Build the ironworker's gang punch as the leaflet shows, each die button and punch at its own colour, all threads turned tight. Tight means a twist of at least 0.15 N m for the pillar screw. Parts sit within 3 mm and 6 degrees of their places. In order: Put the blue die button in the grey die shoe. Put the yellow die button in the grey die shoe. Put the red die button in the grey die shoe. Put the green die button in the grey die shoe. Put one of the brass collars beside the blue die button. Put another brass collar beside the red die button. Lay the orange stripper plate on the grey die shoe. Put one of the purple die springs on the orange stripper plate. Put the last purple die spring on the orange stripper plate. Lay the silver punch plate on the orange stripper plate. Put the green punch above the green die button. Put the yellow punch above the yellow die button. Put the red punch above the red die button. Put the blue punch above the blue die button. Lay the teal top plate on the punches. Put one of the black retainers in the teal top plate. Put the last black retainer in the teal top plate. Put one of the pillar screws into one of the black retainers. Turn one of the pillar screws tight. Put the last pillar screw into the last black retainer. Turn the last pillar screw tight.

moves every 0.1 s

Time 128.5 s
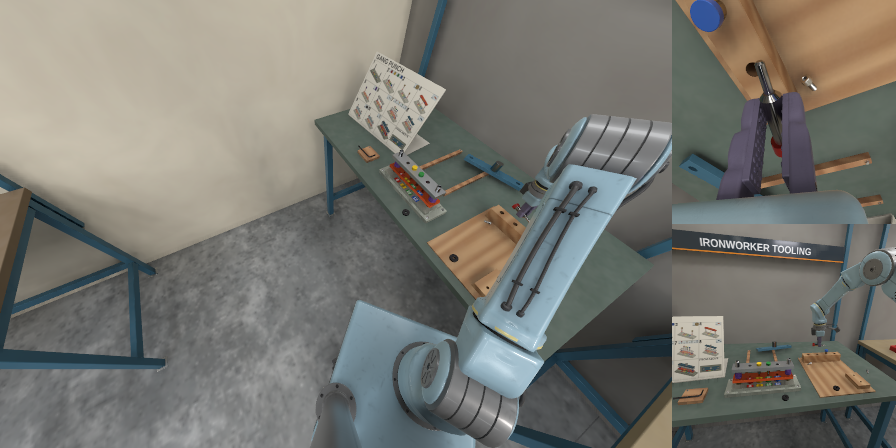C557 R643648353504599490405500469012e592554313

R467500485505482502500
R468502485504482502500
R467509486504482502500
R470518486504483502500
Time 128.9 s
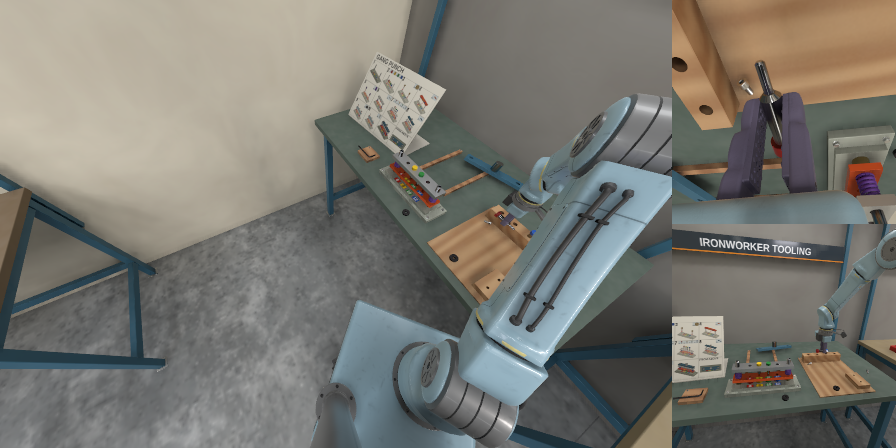C557 R630650347503600497415500447012e588544305

R481533491502489502500
R492546496501495501500
R498545499
R499537499
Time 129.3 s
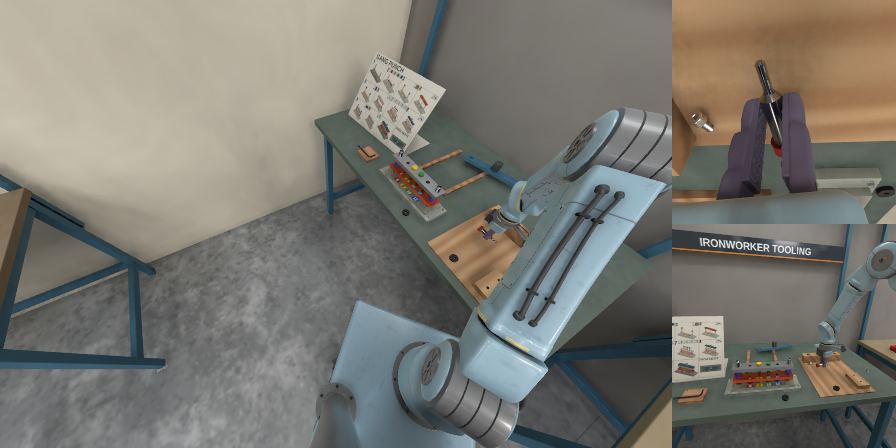C557 R625667345501600499422500438012e593550309

R500524499
R500514500
R500505500
R500501500
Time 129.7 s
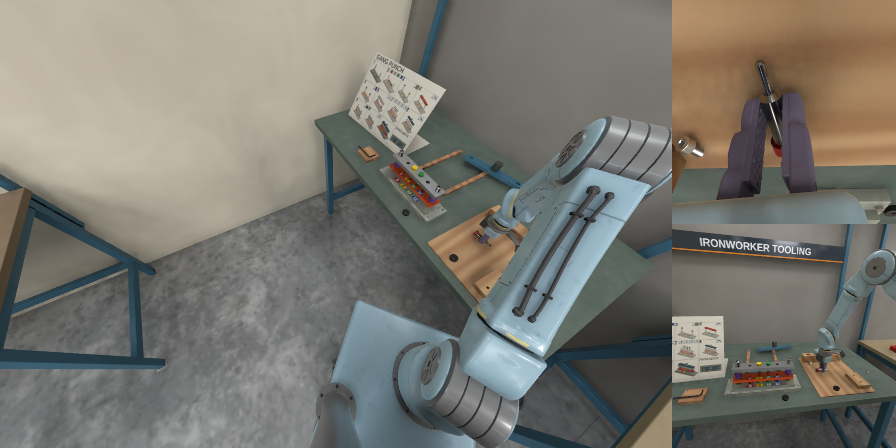C557 R625674345501600499421501438012e595555312

hold
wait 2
R500501500500500500510
R500501500500500500509
hold
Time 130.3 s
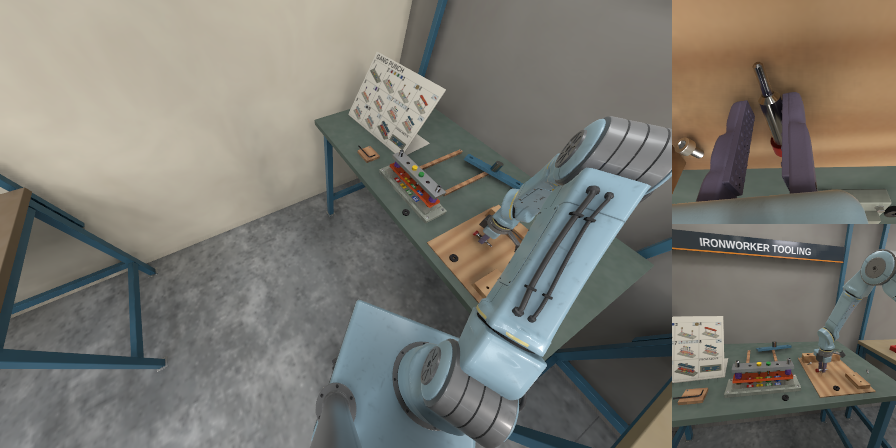C557 R625674345501600499421501438022e595555312

hold
R500498500
R499494499
R499487499500501500511
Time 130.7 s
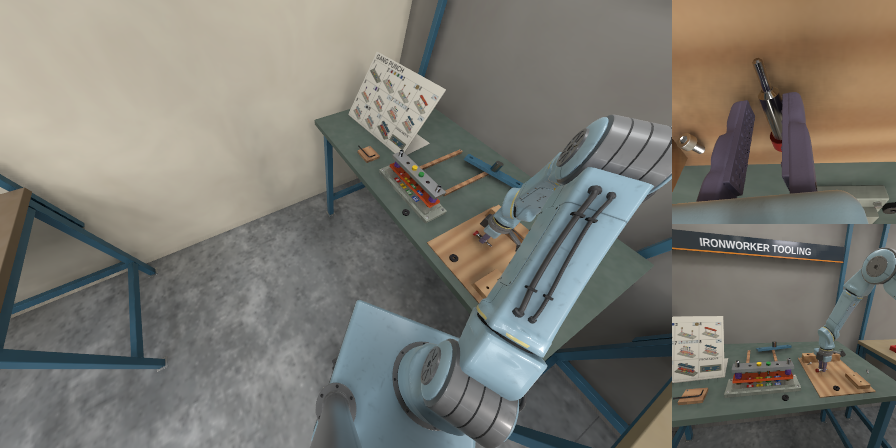C557 R625673345501600499421501438022e595554311

R499476500500504500500
R500470501500508500500e484483493
R500479502499520500500
R500494505498531500500
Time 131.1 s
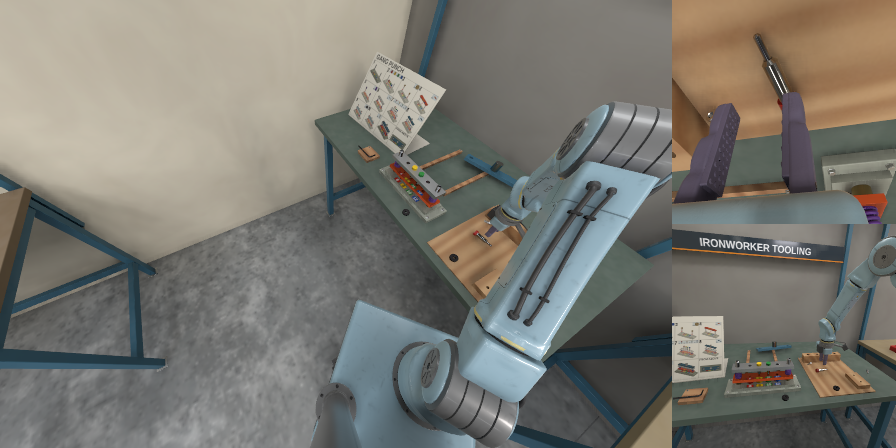C557 R625663345501600498409500458033e589548309

R501500506498535500500
R501500505499535500500
R501501504499536500500
R500501505499536500500
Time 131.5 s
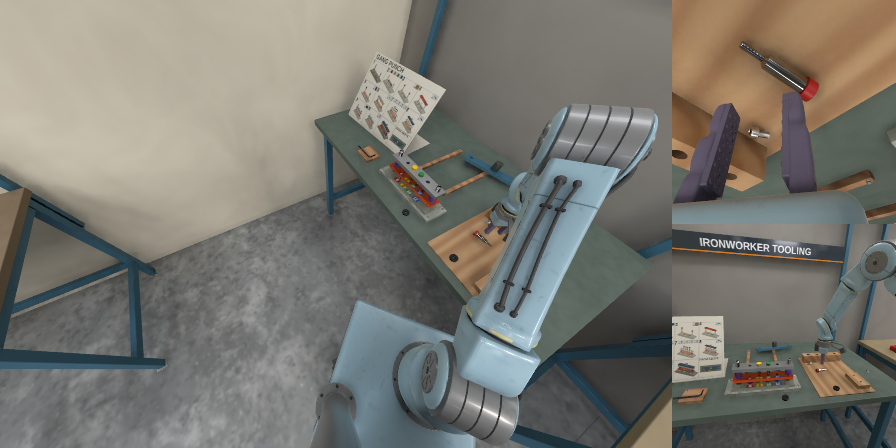C557 R625663347499600496401500512033e584551315

R500500506498535500500
R500500505498535500500
R500500505499535500500
R500500505499536501500
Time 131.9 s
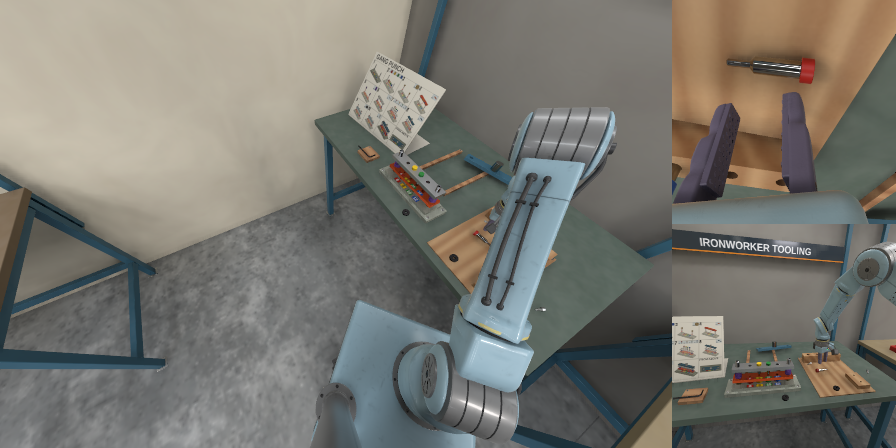C557 R625663350496600495421500562033e579554320

R500501506499536501500e491511512
R501501506499536501500e490511512
R500500506500536501500e492510510
R500500506500536502500e493509508
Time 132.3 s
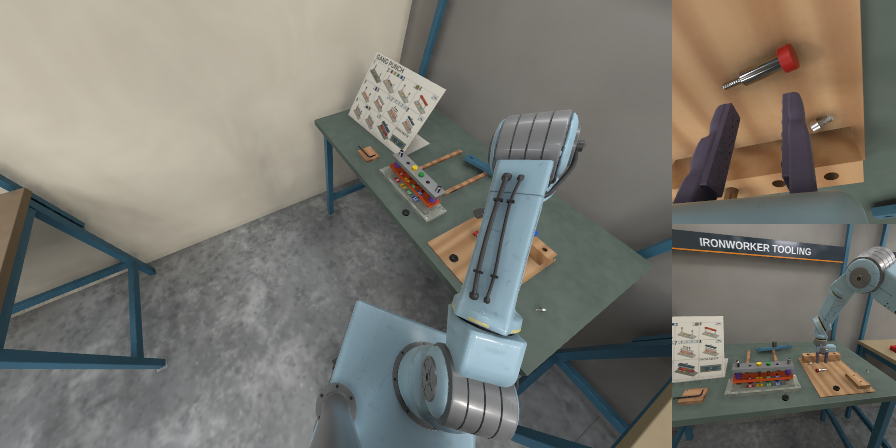C557 R625663352493600497459500591033e575559324

R500500505500536502500
R500500506500535501500
R501500505500535501500
R501501506500536502500
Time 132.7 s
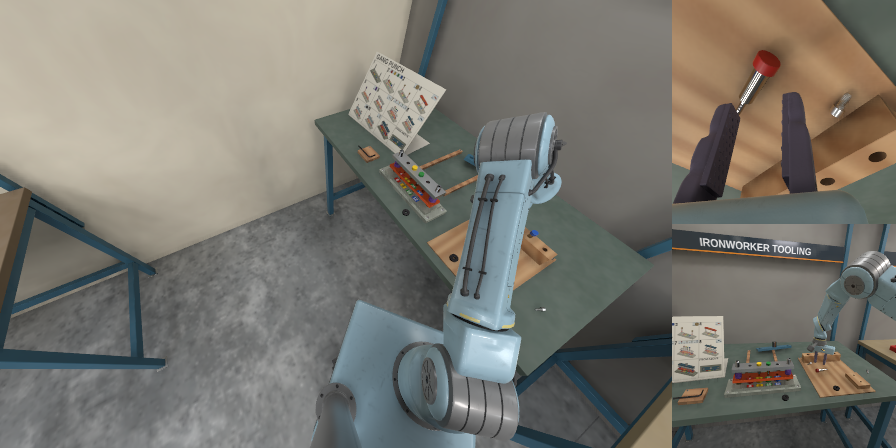C557 R625663355490599501513500599033e572562327

R501500506501536502500
R501500506501535501500
R500500506501533501500
R501501505501530501500e489510508
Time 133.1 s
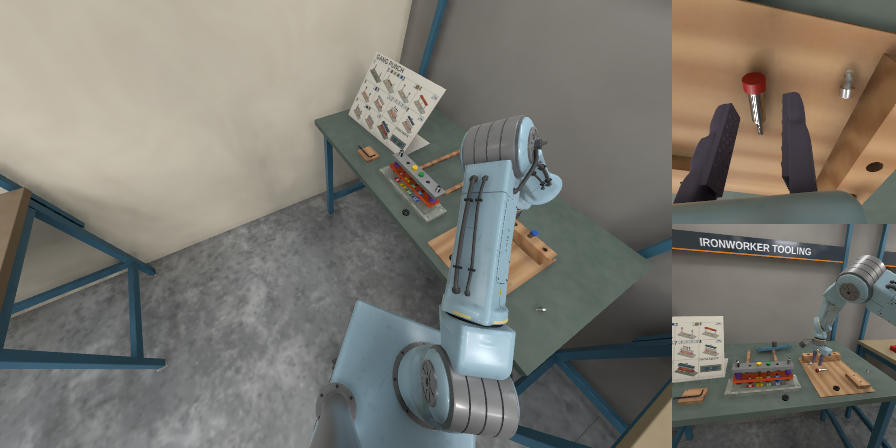C557 R625663358490599509566500575033e568566330

R501501503501522501500
R500500502501514500500
R500500501500506500500
hold
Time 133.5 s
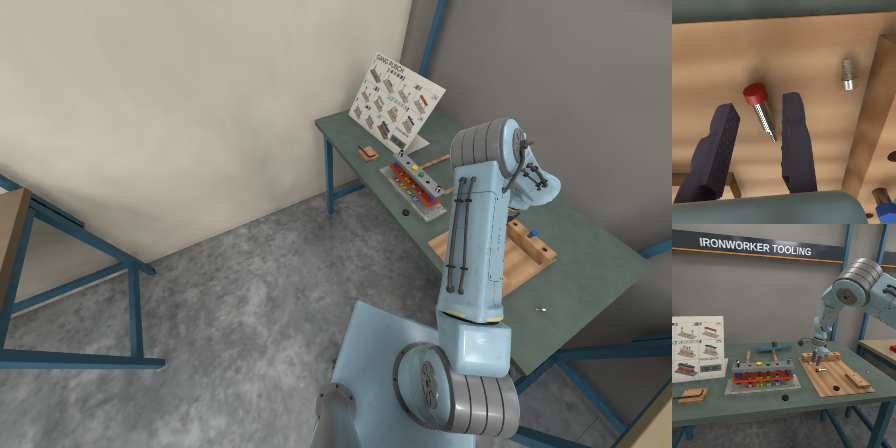C557 R626663358492599511579500562033e565568332

hold
hold
R499500499499500499500
R499500499497500497500
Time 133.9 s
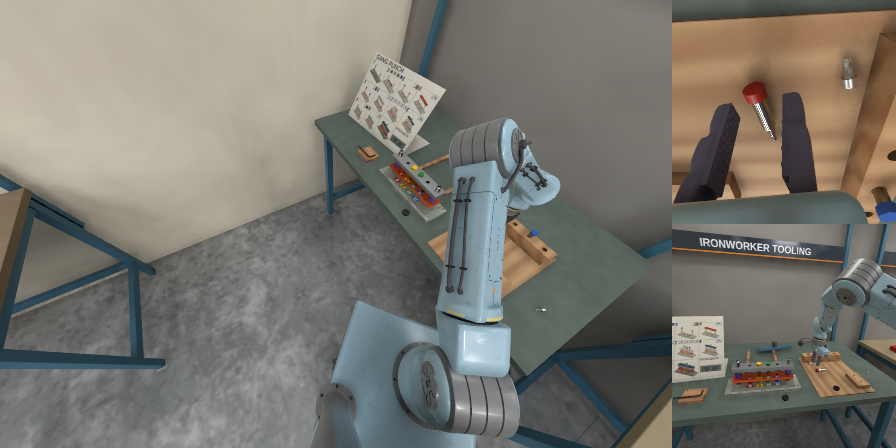C557 R625664358493599510579500562033e565568332

R499501499494500495500
R499502499492500494500
R499502498491500493500
R498502497491500493500
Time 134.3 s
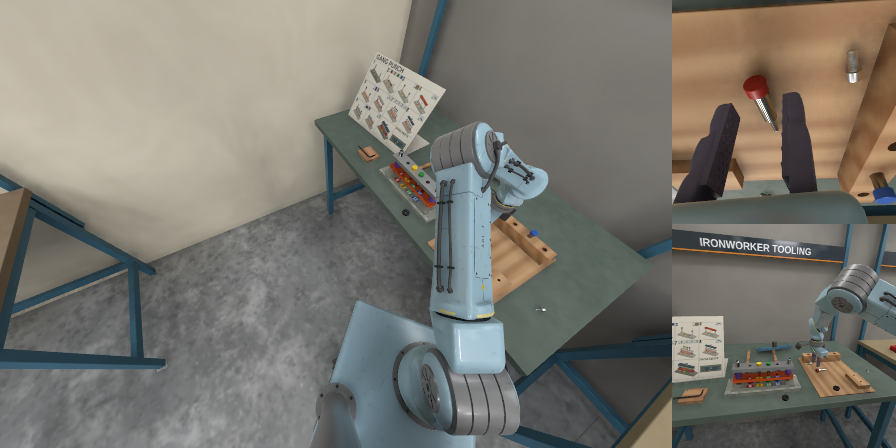C557 R625664357501600499579500562033e558572335

R498502498491500493500
R499502497491500493500
R499502498491500493500
R499502498491500493500
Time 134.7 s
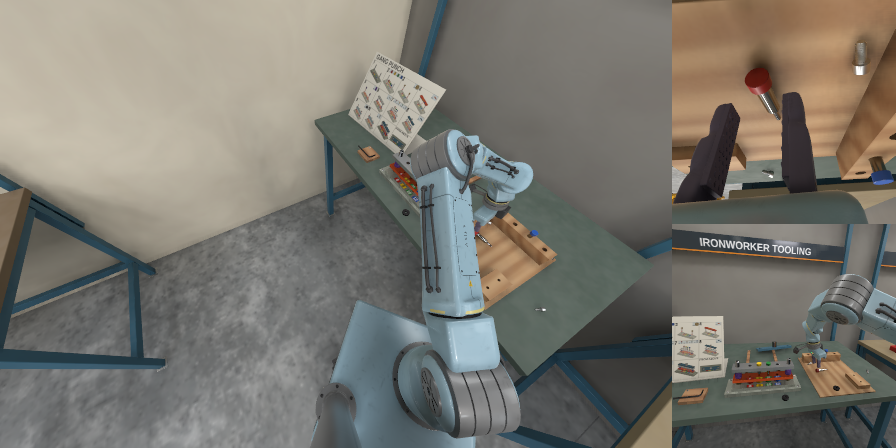C557 R624665356513598484579500562033e551578338

R499502498491500493500
R498501498491500493500
R499501497491500493500
R498502498491499493500
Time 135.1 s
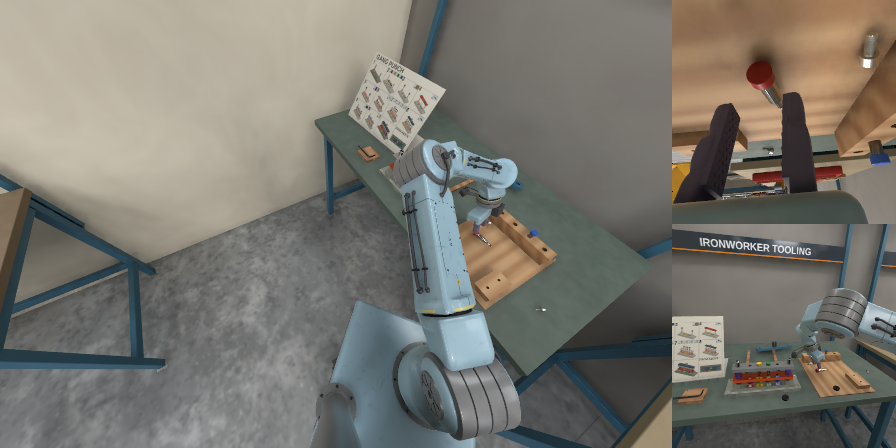C557 R624666355523593471578500562033e544586340

R498503498491500493500
R498506498492500493500
R500511499495500496500
R500516499498500498500
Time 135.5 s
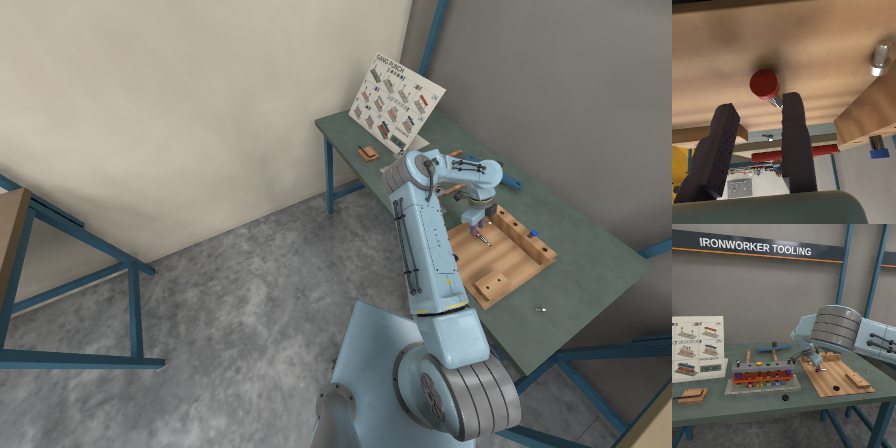C557 R623669355530587462578500562033e539594342

R500516498
R498511499
R499505500
R499502500
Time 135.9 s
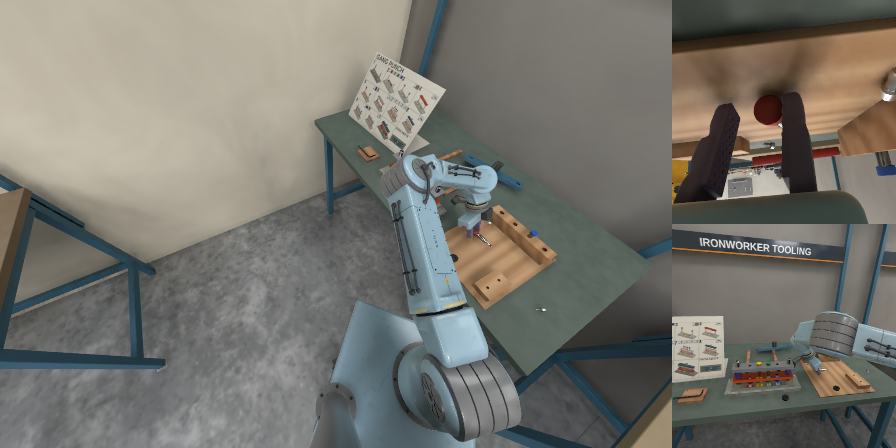C557 R623673354531587462578499562033e539598343

hold
R500500500499500500467
hold
hold
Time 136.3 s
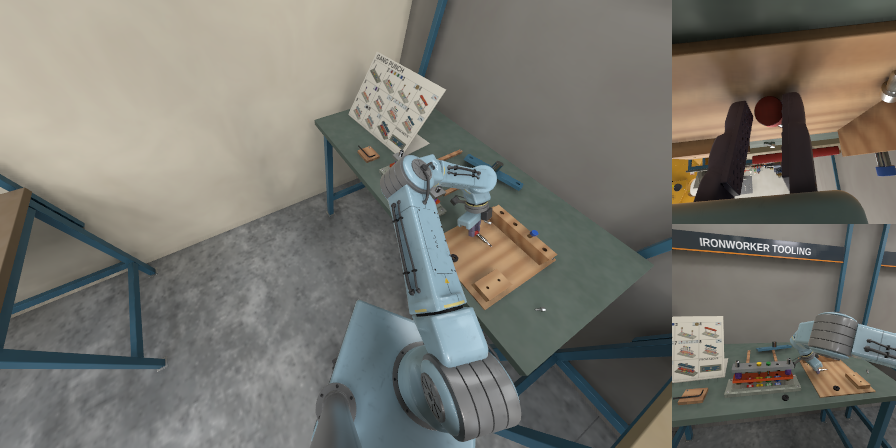C557 R623674354531587461578500562019e539598343

hold
hold
hold
hold
hold
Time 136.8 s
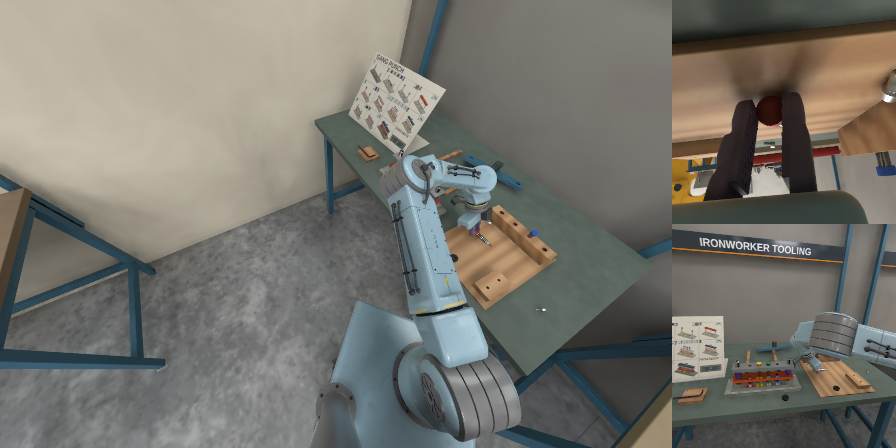C557 R623674354531587461578500562018e539598343

R500494500
R500486499
R500474499
R499462501500500501500
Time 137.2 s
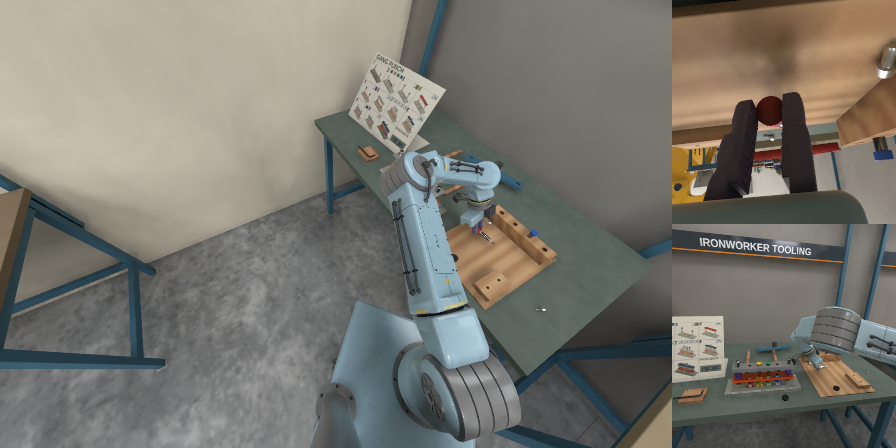C557 R623667354531587462578500562018e538594342

R498453503501500501500e497471492
R496451505503499502500e496468490
R488460514507498506500
R482471522510497509500
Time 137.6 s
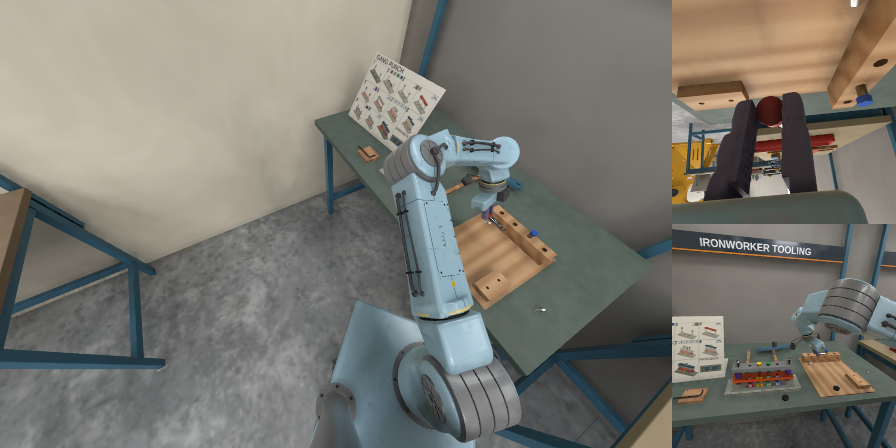C557 R620648357527591467577500564018e538579337

R479481526512497511500
R476487528514496512500
R477490528514496512500
R476490529513496512500
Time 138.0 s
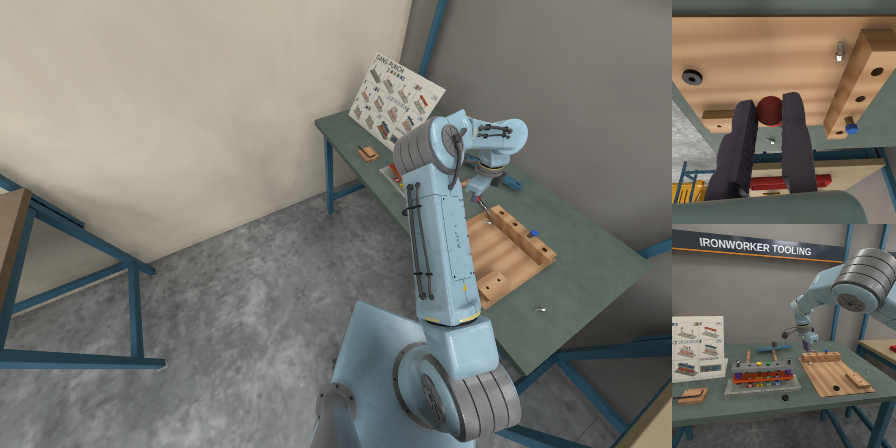C557 R611642368514598484574500567018e540567332

R477490528512497513500
R476490528513496513500
R477490527513496513500
R476489528513496513500
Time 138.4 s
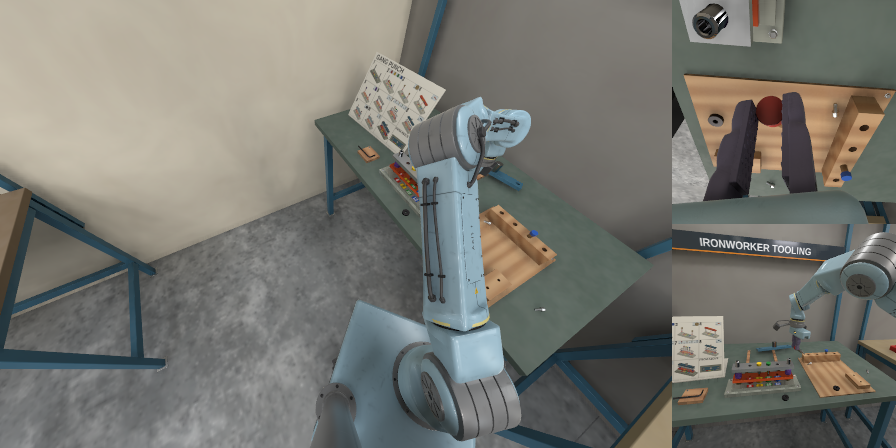C557 R600637381493600506569501572018e544561329

R476488528512496513500
R476488528512496514500e510496497
R476488527512496514500
R476488527512496514500
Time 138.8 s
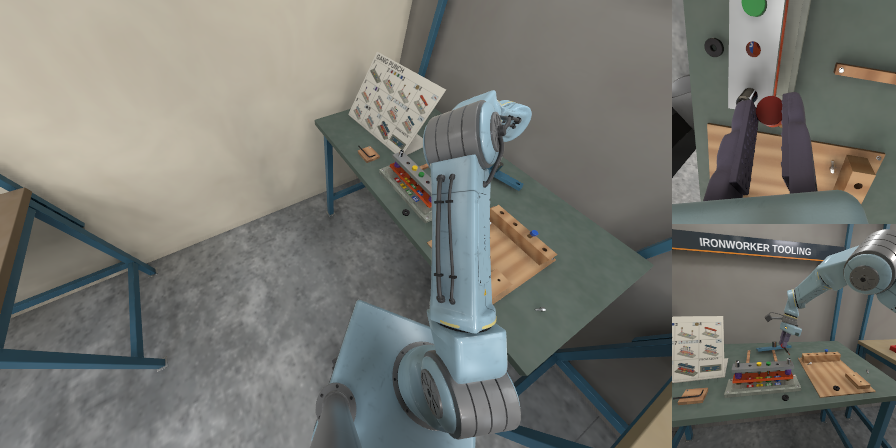C557 R589631394472593523565501576018e549558327

R477488527512497514500
R477488527512496514500
R477488526511496514500
R476487527511496515500
